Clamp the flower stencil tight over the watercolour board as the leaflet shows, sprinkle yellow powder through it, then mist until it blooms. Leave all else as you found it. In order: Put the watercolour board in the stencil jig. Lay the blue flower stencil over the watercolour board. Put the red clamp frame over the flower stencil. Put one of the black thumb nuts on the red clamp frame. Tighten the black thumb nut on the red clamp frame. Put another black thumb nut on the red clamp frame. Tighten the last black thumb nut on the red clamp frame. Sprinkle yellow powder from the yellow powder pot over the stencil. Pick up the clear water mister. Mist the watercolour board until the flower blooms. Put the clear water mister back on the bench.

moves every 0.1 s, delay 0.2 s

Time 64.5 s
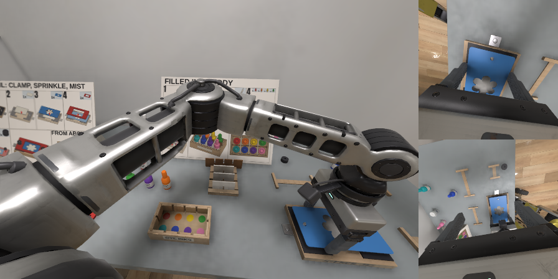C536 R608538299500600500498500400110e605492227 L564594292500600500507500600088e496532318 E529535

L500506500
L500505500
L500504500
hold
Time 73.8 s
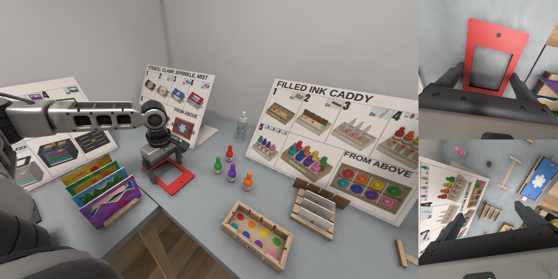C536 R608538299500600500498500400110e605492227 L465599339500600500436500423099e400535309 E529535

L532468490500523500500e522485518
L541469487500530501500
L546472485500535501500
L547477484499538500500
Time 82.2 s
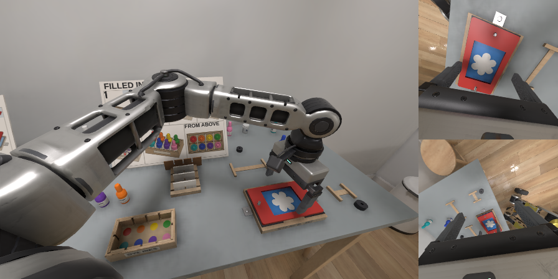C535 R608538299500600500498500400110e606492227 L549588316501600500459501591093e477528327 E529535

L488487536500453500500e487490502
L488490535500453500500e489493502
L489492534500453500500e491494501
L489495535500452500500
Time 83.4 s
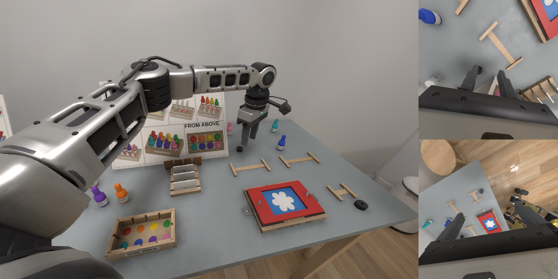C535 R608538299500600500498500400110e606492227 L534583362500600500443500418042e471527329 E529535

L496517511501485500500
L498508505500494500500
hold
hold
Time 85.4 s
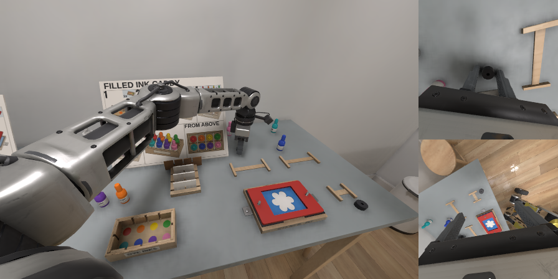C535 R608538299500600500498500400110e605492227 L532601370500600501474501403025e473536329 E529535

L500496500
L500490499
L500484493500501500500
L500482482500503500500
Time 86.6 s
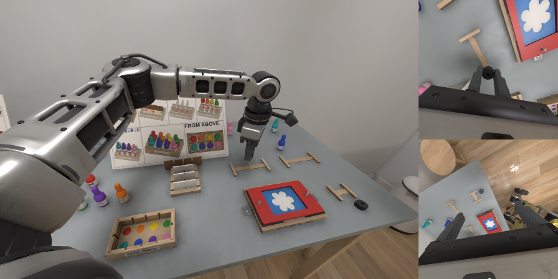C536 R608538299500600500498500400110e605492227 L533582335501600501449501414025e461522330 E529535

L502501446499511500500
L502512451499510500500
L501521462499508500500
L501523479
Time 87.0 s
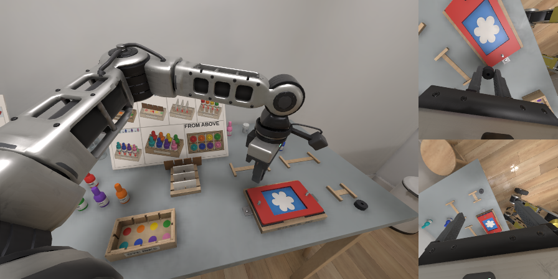C535 R608538299500600500498500400110e606492227 L534582312500600501436501423025e464520329 E529535

L501518493499502500500
L500509499
hold
L500500500
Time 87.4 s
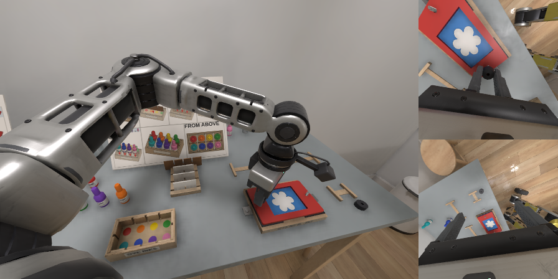C536 R608538299500600500498500400110e605492227 L534589307500600500432500426025e466524329 E529535

hold
L500501500
L500503500
L500506500
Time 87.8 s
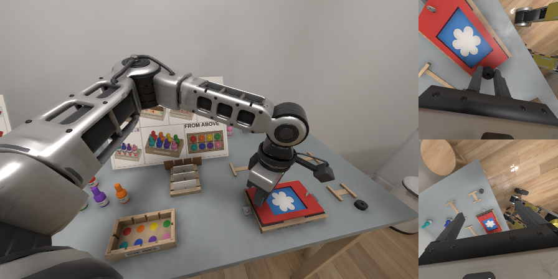C536 R608538299500600500498500400110e605492227 L534590307500600500432500426025e466524329 E529535

L500506500
L500506500
L500505500
L500505500
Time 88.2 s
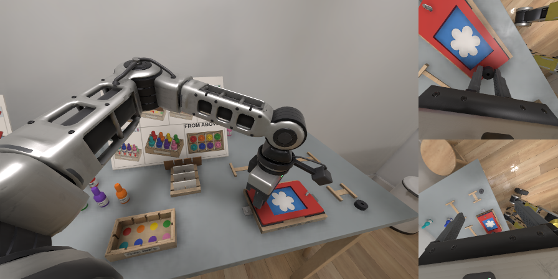C535 R608538299500600500498500400110e605492227 L534592307500600500432500426025e466525330 E529535

L501505500
L501504500
L500502500
hold
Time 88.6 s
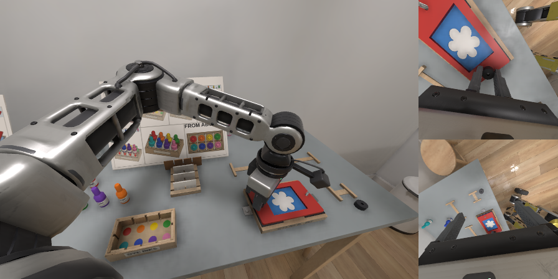C535 R608538299500600500498500400110e606492227 L534594307500600500432500426025e467526330 E529535

hold
L500501500500525500500e502497499
L500501500500550500500
L500501500500559500500
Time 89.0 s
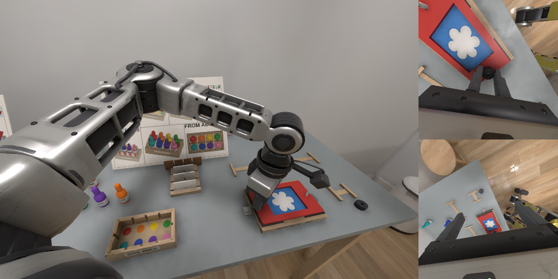C535 R608538299500600500498500400110e606492227 L534594307500600500423500437025e467526330 E529535

L500501500500559500500
L501501500500560500500e501503500
L501501500500560500500
L501501500500560500500
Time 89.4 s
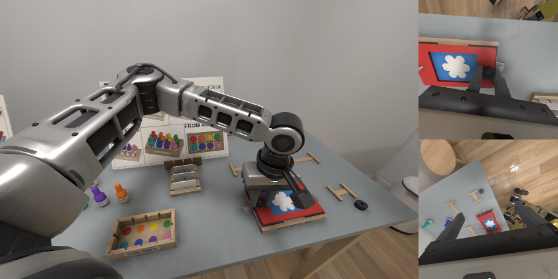C535 R608538299500600500498500400110e606492227 L534594307500600500402500520025e466527330 E529535

L501501500500560500500e501502500
L501501500500560500500
L501501500500560500500
L501501500500560500500e501502500
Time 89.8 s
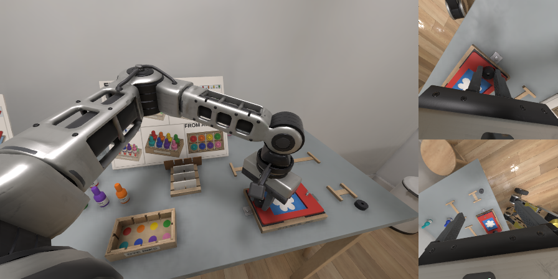C535 R608538299500600500498500400110e606492227 L534594307500600500455500589025e466528330 E529535

L502501500500560500500
L502501500500560500500
L502501499500560500500
L501501499500560500500e501502500
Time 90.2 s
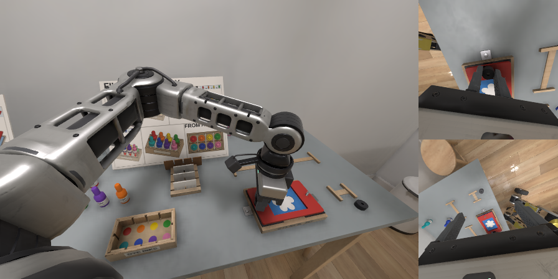C536 R608538299500600500498500400110e606492227 L534594307500600500551500586025e466530330 E529535

L501501499500561500500
L501501499500561500500e500499500
L501501499500560500500
L501501499500560500500
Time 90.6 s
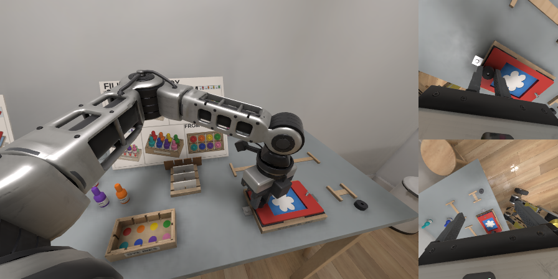C536 R608538299500600500498500400110e606492227 L534594307500600501599500513025e466530330 E529535

L501501499500560500500
L501501499500560501500e501501500
L500501499500560501500
L500501499500560501500
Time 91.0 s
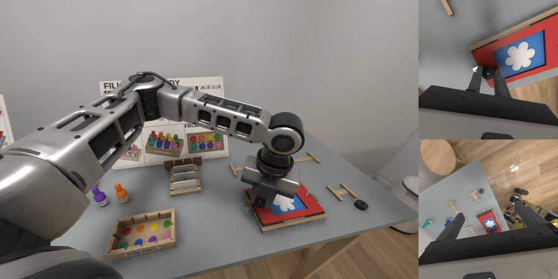C536 R608538299500600500498500400110e606492227 L534594307500600501579500439025e466531330 E529535

L500501499500556501511e501501500
L500501499500535501500
hold
hold
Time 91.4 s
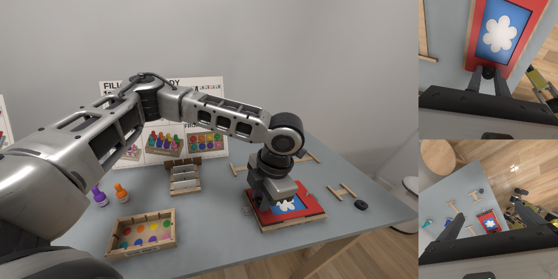C535 R608538299500600500498500400110e605492227 L534594307500600501517500401036e466532330 E529535

L500499500500496500500
L500499500500475500500
L500500500500453500500
L500500500500442499500e499498500
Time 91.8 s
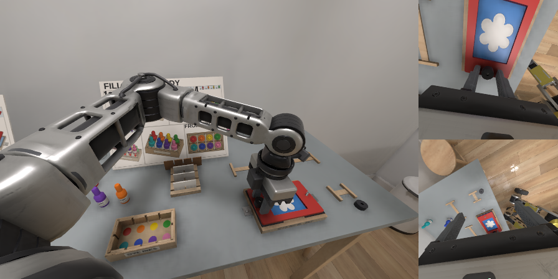C535 R608538299500600500498500400110e606492227 L534594307500600501530501405036e466532330 E529535

L500500500500440499500
L500500500500440500500e499495500
L500500501500440500500
L500500501500440500500
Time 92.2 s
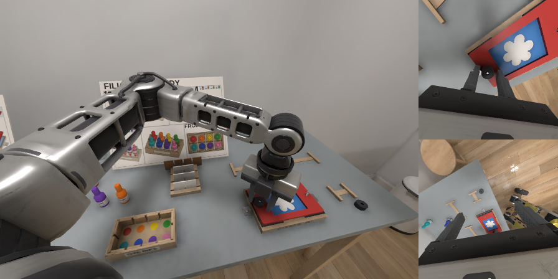C535 R608538299500600500498500400110e606492227 L534594306500600500593500463036e466531330 E529535

L500500500500440500500
L500500500500440500500e500498500
L500500500500441500500
L500500500500441500500e502496499
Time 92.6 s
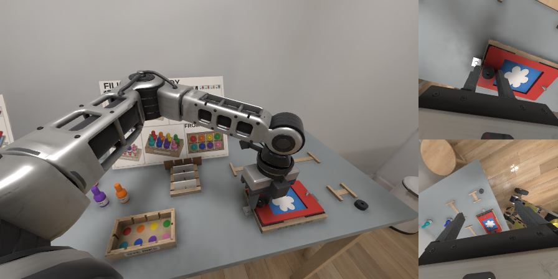C536 R608538299500600500498500400110e605492227 L534594307500600500587500550036e466530330 E529535

L500500500500440500500
L500500500500440500500
L500500500500440500500e500498500
L500500500500440500500
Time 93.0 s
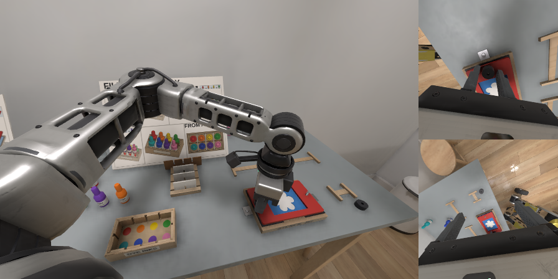C536 R608538299500600500498500400110e605492227 L534594307500600500505500600036e466529330 E529535

L500500500500440500500
L500500500500440500500e501494499
L500500500501440500500
L500500499501441499500
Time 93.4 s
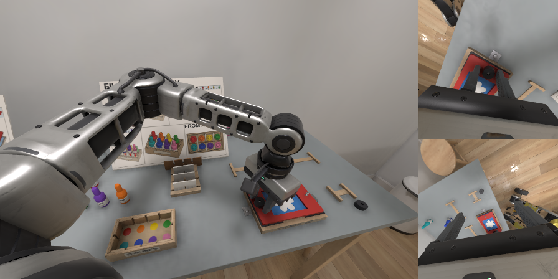C536 R608538299500600500498500400110e606492227 L534594307500600500424500565036e466528330 E529535

L500500500500441499500
L500500501500440500500e499497500
L500500500500444500500
L500500499500465500500
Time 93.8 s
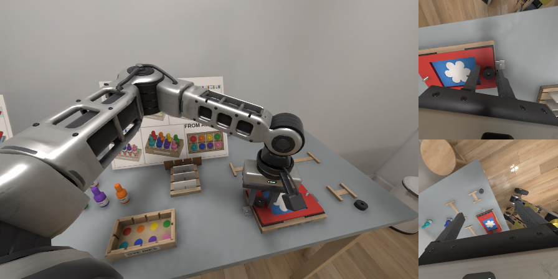C536 R608538299500600500498500400110e606492227 L534594307500600500400500493036e467527330 E529535

hold
L500500500500498500500
hold
hold
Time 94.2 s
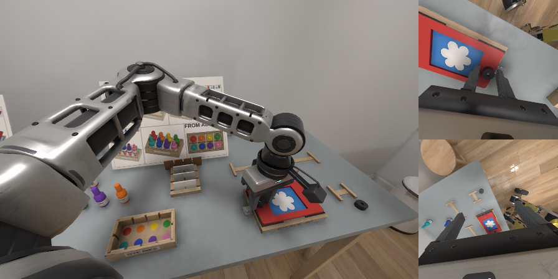C536 R608538299500600500498500400110e605492227 L534594307500600500407500463036e467527330 E529535

L500500500500501500464
hold
hold
hold
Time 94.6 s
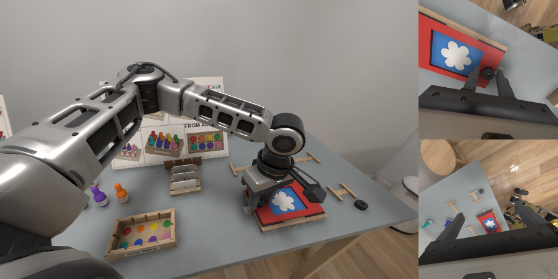C535 R608538299500600500498500400110e605492227 L534594307500600500407500463025e467527330 E529535

L501500500500504500500
L500500500500524500500
L500500500500547500500e500500500
L501500500500558500500
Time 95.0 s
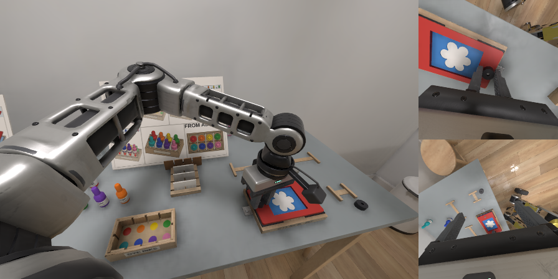C535 R608538299500600500498500400110e606492227 L534594307500600500403500477025e467527330 E529535

L501500500500560500500
L501500500500560500500
L501500500500560500500e500501500
L501500500500560501500
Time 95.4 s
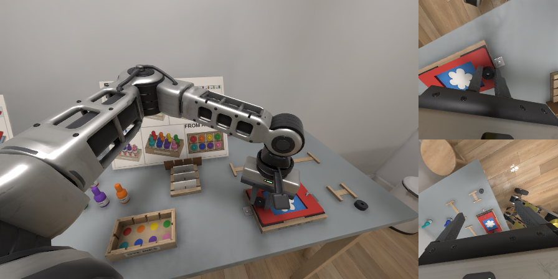C535 R608538299500600500498500400110e606492227 L534594307500600501428500569025e466529330 E529535

L501500500500560501500
L501500500500560500500
L502500500500560500500e500499500
L502500500500560500500
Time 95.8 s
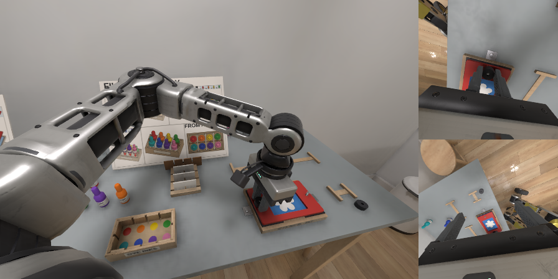C536 R608538299500600500498500400110e606492227 L533594307500600500498500600025e466530330 E529535

L502499499500560500500
L501499499500560500500
L501499499500560500500e500500500
L501499499500560501500
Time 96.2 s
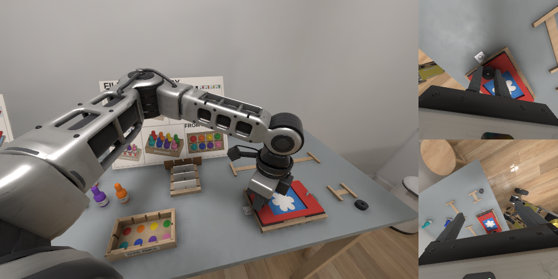C536 R608538299500600500498500400110e605492227 L533594307500600501584499554025e466530330 E529535

L501499499500560501500
L501499499499560501500
L501499499499560501500e501501500
L501499499500559500500
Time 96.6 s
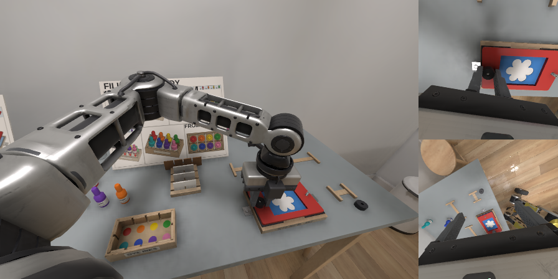C536 R608538299500600500498500400110e606492227 L534594307500600500598500479025e466532330 E529535

L501499499500559500500
L500499499500560500500e500500500
L500499499500556500511
L500499499500535500500
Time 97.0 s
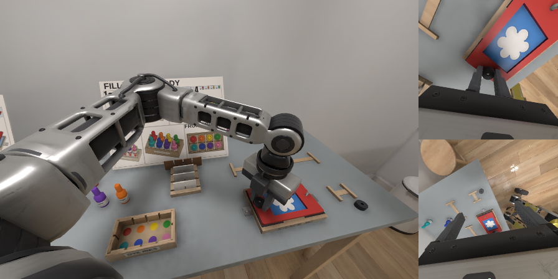C536 R608539299500600500498500400110e605492227 L534595307500600500535500406026e466532330 E529535

L500500500500513501500
hold
L500500500500496500500
L500500500500475499500
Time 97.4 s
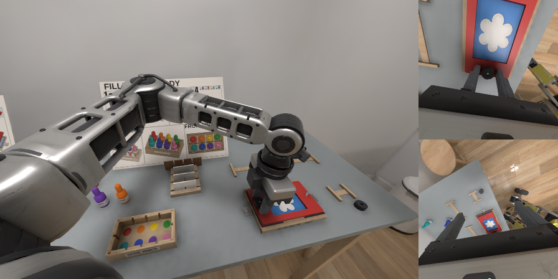C536 R608539299500600500498500400110e606492227 L534595307500600500515500401036e466533330 E529535

L500500500500452500500e499496500
L500500500500442500500
L500500500500440500500
L500500500500440500500
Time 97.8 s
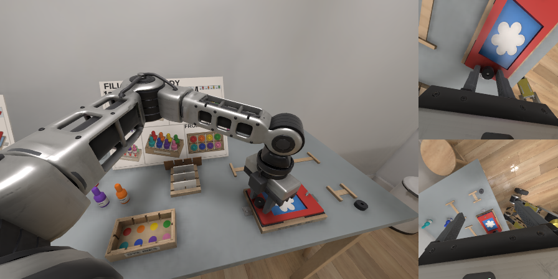C536 R608538299500600500498500400110e605492227 L534594307500600500575500434036e466531330 E529535

L500500500500440500500e500498500
L500500500500440500500
L500500500500440500500e499496500
L500500500500440500500
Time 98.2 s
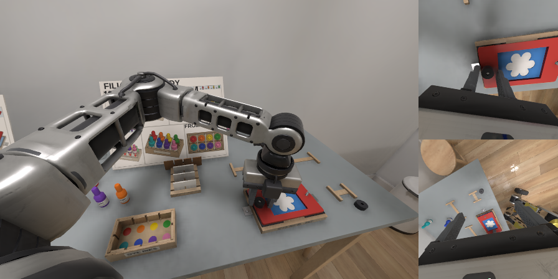C535 R608538299500600500498500400110e606492227 L534594307500600500600500507036e466531330 E529535

L500499500501441500500
L500500500500441500500e500498500
L500500500500440500500
L500500500500440500500e502496499
